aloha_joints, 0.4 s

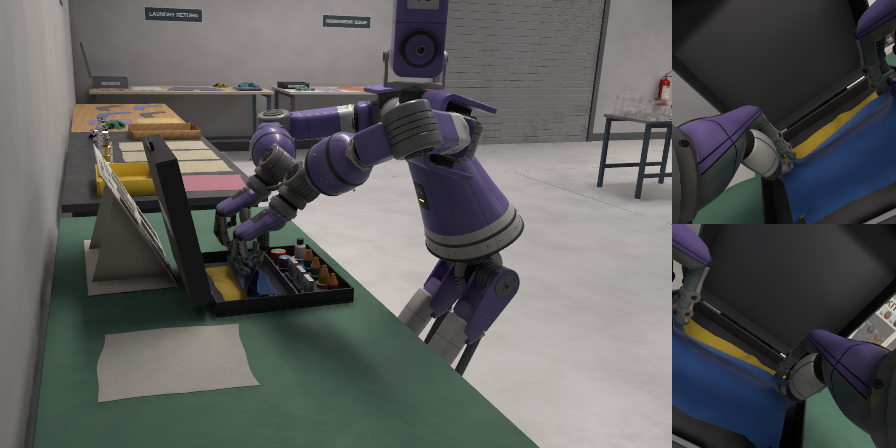R joints 108 24 -97 105 40 -79 89, 541 1 74, 6 0 -100, 100 0 6, 0, tips 15 41 123, 23 53 125, 6 52 124, -10 43 56. L joints -48 133 51 115 42 -53 92, 540 176 72, 6 0 -100, -100 -1 -6, 0, tips 14 -37 124, 25 -48 125, 6 -52 124, -10 -43 56. Torso joints 434. Base. Camera 840 1502 556, -34 -90 -27, -94 34 3
[-0.830, 2.317, 0.897, 2.015, 0.735, -0.925, 1.598, 0.00, 0.014, -0.037, 0.124, 0.025, -0.048, 0.125, 0.006, -0.052, 0.124, -0.010, -0.043, 0.056, 1.891, 0.418, -1.698, 1.834, 0.694, -1.372, 1.557, 0.00, 0.015, 0.041, 0.123, 0.023, 0.053, 0.125, 0.006, 0.052, 0.124, -0.010, 0.043, 0.056, 0.434, 0.000, 0.000, 0.000]

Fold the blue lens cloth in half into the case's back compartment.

[-0.912, 2.368, 0.901, 1.899, 0.666, -0.864, 1.629, 0.00, 0.016, -0.050, 0.120, 0.021, -0.040, 0.122, 0.006, -0.051, 0.122, -0.010, -0.043, 0.056, 1.841, 0.395, -1.716, 1.728, 0.624, -1.292, 1.538, 0.00, 0.017, 0.052, 0.119, 0.022, 0.048, 0.123, 0.006, 0.048, 0.122, -0.010, 0.042, 0.056, 0.434, 0.000, 0.000, 0.000]
